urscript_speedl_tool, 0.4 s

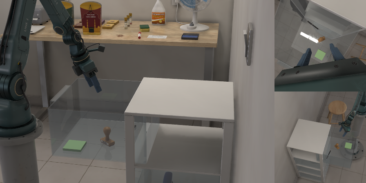R -173 586 1581, 32 93 17, 48 0 -88, 62. Camera 849, 0 36 93, 100 1 0

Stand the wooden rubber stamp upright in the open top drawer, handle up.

halt
